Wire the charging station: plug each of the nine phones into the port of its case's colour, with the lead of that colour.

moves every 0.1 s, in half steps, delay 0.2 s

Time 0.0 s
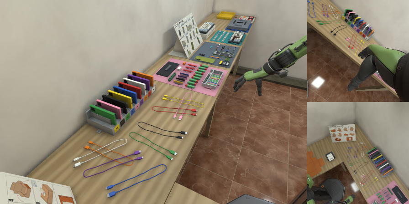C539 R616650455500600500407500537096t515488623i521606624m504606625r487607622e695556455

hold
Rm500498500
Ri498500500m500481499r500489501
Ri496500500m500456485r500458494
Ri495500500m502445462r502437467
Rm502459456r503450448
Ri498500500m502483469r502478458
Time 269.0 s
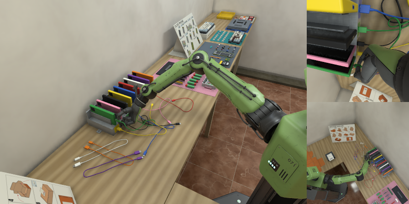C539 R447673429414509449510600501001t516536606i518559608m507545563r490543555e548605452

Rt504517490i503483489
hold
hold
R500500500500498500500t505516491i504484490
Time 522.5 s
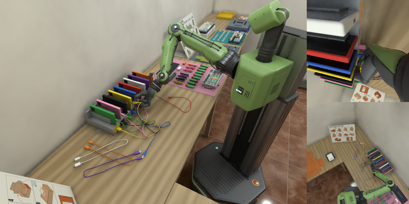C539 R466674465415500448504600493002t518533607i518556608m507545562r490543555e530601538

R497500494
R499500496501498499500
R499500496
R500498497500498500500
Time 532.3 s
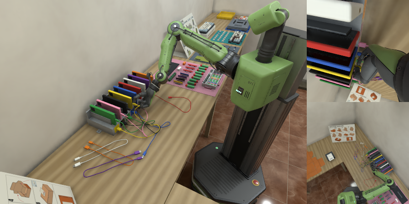C539 R466674463418502443505600496002t518533607i518555609m507545563r490543556e529598535

R496500501t501510494i502489493
R496500501
R496500501501500499500
Rt502512494i498488492
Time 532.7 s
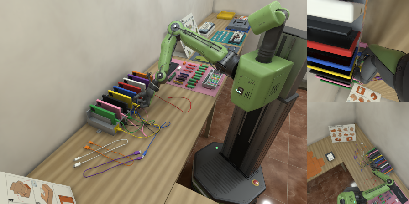C539 R465674463418502443505600496001t518534607i523555609m507545563r490543556e529598536

Rt503514492i498486490
R497500500t503513493m500500499r500500499
Rt503510494i501489493
hold
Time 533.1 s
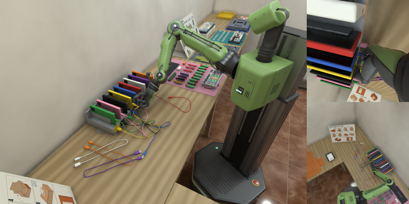C539 R465674463418503443506600496002t519533607i518555609m507545563r490543556e529598535

hold
Rt501513493i502488492
R499500501t501515491i502486490
Rt501514492i502486491
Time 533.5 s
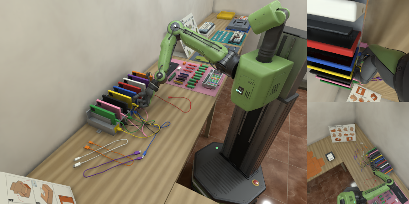C539 R465674463418503443506600496002t519533607i519555609m507545562r490543555e529598535

Rt501511494i502490494
hold
hold
R501500499
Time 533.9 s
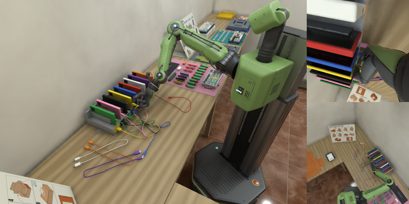C539 R465674463418503443506600496002t519533607i518555609m507545562r490543555e529598535

R503500497
R506500497
R506500497
R506498497
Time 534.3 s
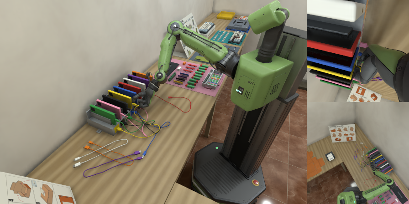C539 R465674463418503443506600496002t519533607i518555609m507545562r490543555e529598535

R507498496
R507500496
R504500496
hold
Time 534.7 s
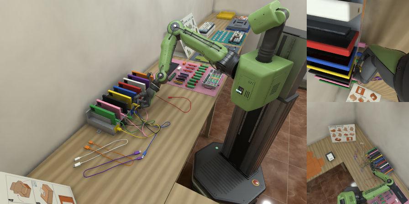C539 R466674462418503443506600496002t519533607i518555609m507545562r490543555e529597535

hold
R501500499
hold
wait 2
R496500496501498499500t500510495
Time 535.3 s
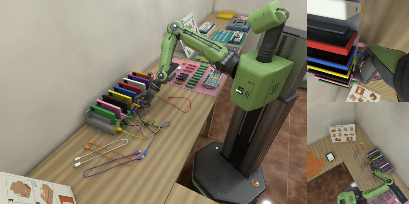C539 R467674462418503443506600496002t519533607i519555609m507545562r490543555e529597534

R493500493503496497500t500509495i502491494
R489500485506496495500t500508495i502492495
R486500483509498495500
R484500480509502495500
R484500480507504496500t500507496
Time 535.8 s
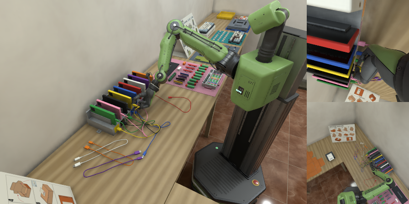C539 R465674460419507441509600499002t519533607i520555609m507545562r490543555e526592527

R485500481506506497500
R486500483504506499500
R488500487503506497500
R492500488501504499500
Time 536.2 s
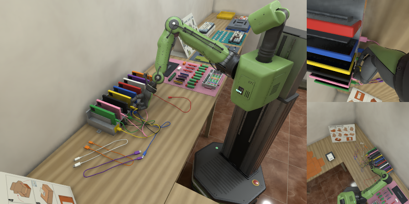C539 R462674456418512444511599504002t519533607i520555609m507545562r490543555e523585515

R493500493
R496500496500502500500
R497500494500502500500
hold
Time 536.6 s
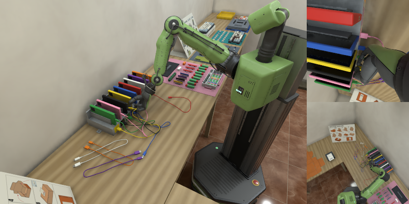C539 R460674454416513447512599505002t519533607i520555609m507545562r490543555e522583509

R499500496501502501500
R496500496t500509496i501490495
Rt500510495i501489494m500500501
Rt500511494i500488493
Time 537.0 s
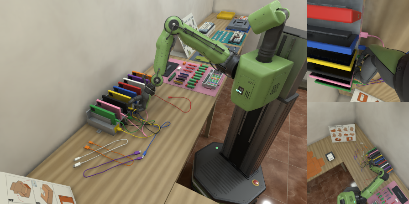C539 R460675454416513448512599505002t519533607i520555609m507545562r490543555e521583507

Rt501513493i499488492
Rt501514492i498487491
Rt502515492i501485490
Rt501515492
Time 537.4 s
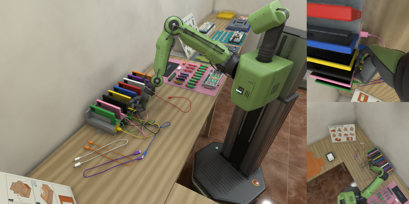C539 R460675454416513448512599505002t518534607i518556610m507545563r490543555e521583507

hold
hold
R499498496t501514492i503486490r500500501
R497498494t500508496i502493494m500499505r500498505
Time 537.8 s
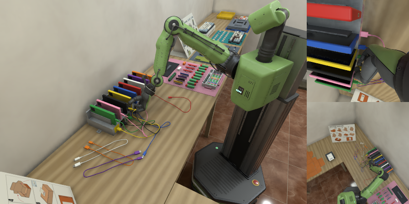C539 R460675454416513448512599505002t518534607i518556610m507545563r490543555e521583507

R497496491t499502498i500502497m500500507r500500507
R497496491t499500499i499505498m500499509r500498508
R499496490500502500500t499499500i499505499m499499507r500498506
R500498492i499504500
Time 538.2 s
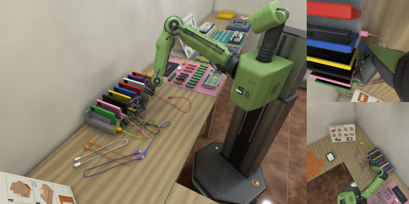C539 R459674453416513448512599505001t518534606i519557608m507545569r490542561e521582505

Ri500501500m500500502r500500502
Rr500500502
hold
Ri500499500r500500501
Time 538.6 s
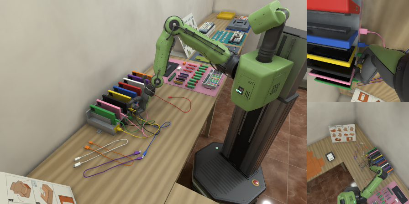C539 R459674451415513449512599505004t517533606i518562608m506544574r490540566e521581503

hold
hold
hold
Rt500504500i500496500r500500499
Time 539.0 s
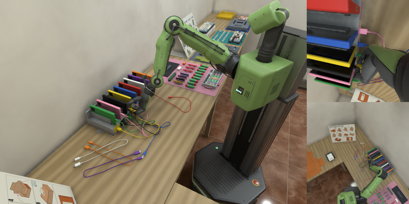C539 R459674451415513449512599505004t517533606i518561608m507544574r490540567e521581503

Ri500495500
Rt500504500
Rt501502498i501497498
Rt501507496i501493496m500500497r500500498
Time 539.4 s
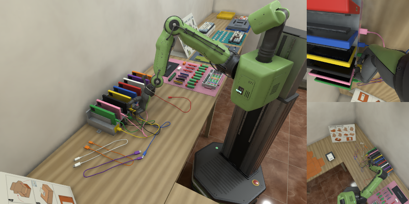C539 R459674452415513449512599505001t517535607i518558608m507544574r490540566e521581503

Rt502512493i503489493r500500497
Ri502489494m500500497r500500497
Rt501513493m500500497r500500497
Rm500500497r500500497
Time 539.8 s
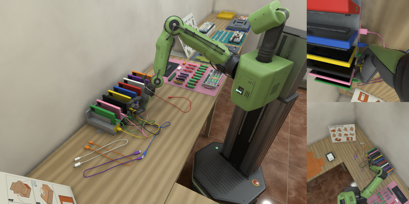C539 R459674452415513449512599505001t518535606i521557607m507544572r490540564e521581503

Ri502489494m500500497r500500497
Rm500500497r500500497
hold
R501500501m500500497r500501497
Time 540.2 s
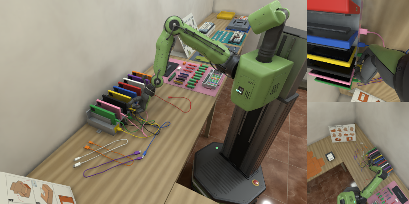C539 R459674452415513449512599505001t517535607i518557608m507544567r490540559e521581503

R501500504
R504500507500498500500m500500497
R510500510499496499500m500501498r500501499
R514498515497494500500
R518498519496494501500
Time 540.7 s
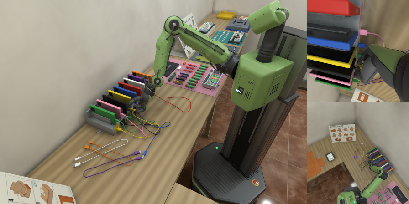C539 R460674453416513448512599505001t517535607i518557608m507544564r490541557e522582507

R519500521494492503500r500501499
R519500521494492503500
R518500519494494505500
R516500518494496505500
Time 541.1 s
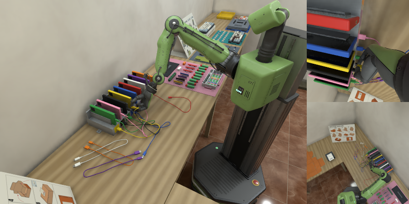C539 R464674457419510442511599502001t517535607i518557608m507545563r490543556e524587520

R508500514494498505500
R502500511494500503500
R498500507
R498500504499502501500
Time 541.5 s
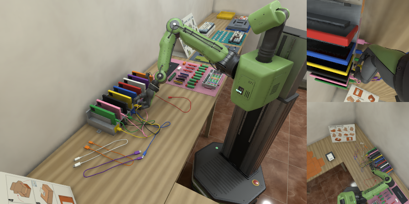C539 R466674460420506441508600499001t517535607i518557608m507545563r490543555e527594531

hold
hold
hold
hold
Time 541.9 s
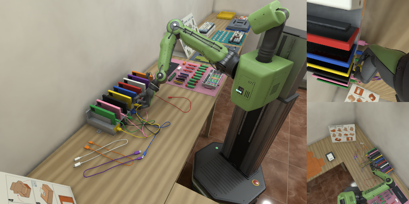C539 R466674461419505441507600498001t517535607i518557608m507545563r490543555e528595532

hold
R497500500493508493500
R496500501488514490500
R494500503490512493500
R494500503
R494500503499500499500
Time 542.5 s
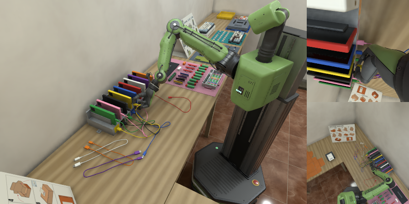C539 R465674461416505447512599491001t517535607i518557608m507545563r490543555e527594531

R497502503
hold
hold
hold
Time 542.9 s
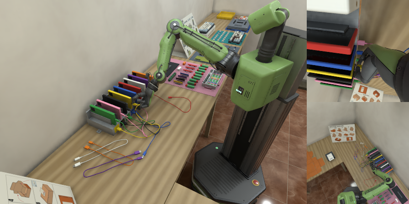C539 R464674462416506447513599491001t517535607i518557608m507545563r490543555e527594531

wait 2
R500494500
R500484500e499484499
R500472500e499472499
R500470500e500472500
R500480500e500482500
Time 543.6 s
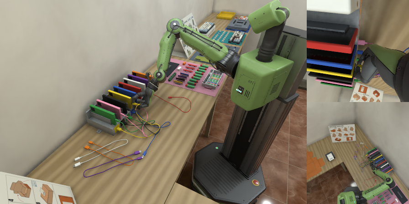C539 R464672462416506447513599491001t517535607i519557608m507545563r490543555e527591531

R500494500e500496500
hold
hold
hold
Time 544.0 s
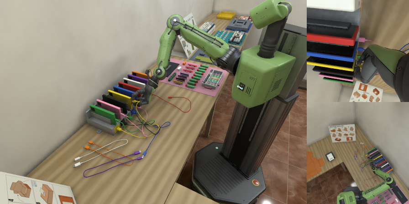C539 R464669462416506447513599491001t517535607i519557608m507545563r490543555e527589531

R503506497503500500500
R506514497506498497500
R506520497506496495500
R503520497506496495500
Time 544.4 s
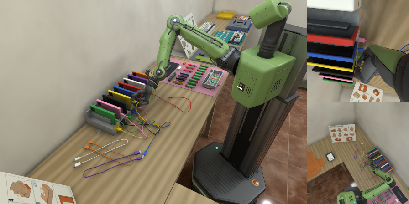C539 R465670461416507446513599493001t517535607i519557608m507545563r490543555e527588530

R501516499506498495500
R500514500
R499508501
R497502503
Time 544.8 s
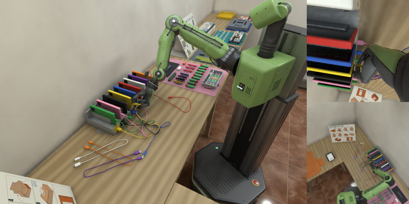C539 R465674461417512445517599496001t517535607i519557608m507545563r490543555e525587526

R496498501
R496498501
hold
hold
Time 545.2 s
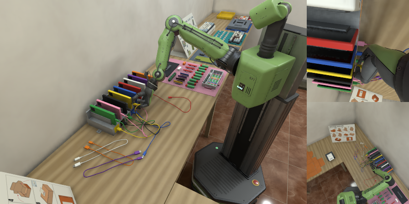C539 R464674462417512445517598497001t517535607i519557608m507545563r490543555e525588527

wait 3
R499500499503498503500
R497500500507498505500
hold
R499502501
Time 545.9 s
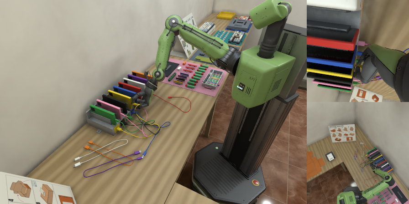C539 R464674462418512445516599498001t517535607i519557608m507545563r490543555e525587526

R497500503
R497500503
R497500503
hold
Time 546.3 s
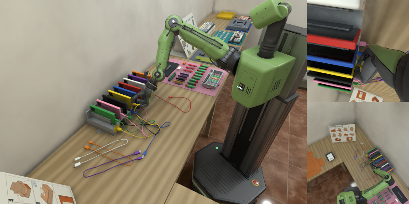C539 R464674462418512445515599500001t517535607i518557608m507545563r490543555e525587526

R496500501
R494500503
hold
hold
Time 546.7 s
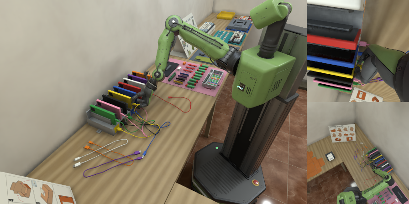C539 R464674462418512445515599500001t517535606i518558608m507545563r490543555e524587526

hold
hold
hold
R499500501
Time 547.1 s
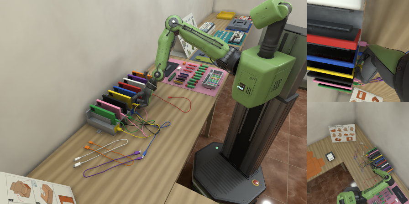C539 R464674462418512445515599500001t517535606i518558608m507545563r490543555e525587526

hold
R500500500
R503500497501500501500
R506500497
R506500497
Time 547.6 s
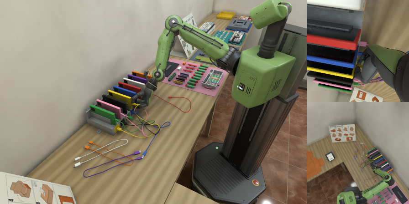C539 R464674462417512445515599500001t517535606i518558608m507545563r490543555e524587525

hold
hold
hold
hold
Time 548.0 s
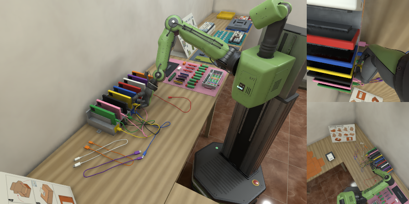C539 R464674462417512445514599500001t517535606i518558608m507545563r490543555e524587525

hold
R527496485
R551492472496500498500
R551490466489496488500
R534490469482492478500
R521490472478492471500
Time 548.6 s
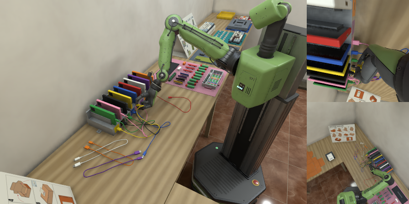C539 R473673456419513443519598495001t517535606i518558608m507545563r490543555e525585525

R518490475479490468500
R521486475480490467500
R523484478481488468500
R525480480481488468500
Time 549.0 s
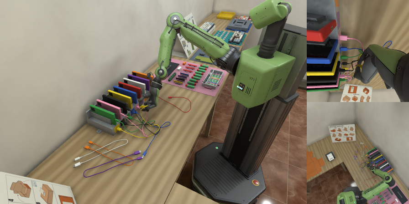C539 R477671451426521436539591484001t517535606i519558608m507545563r490543555e527584528

R526476484483488467500
R530472486483488467500t503513493i502488493
R533470488486486467500
R534470493487488466500
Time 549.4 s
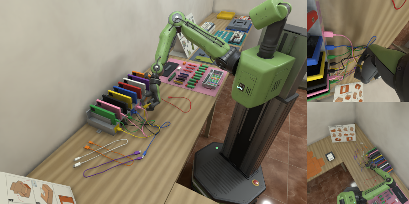C539 R482667448437528428560577478001t517535607i518557608m507545563r490543555e529584531

R534466496489488464500
R537464499489490464500
R538462503491490464500
R537464507496492463500
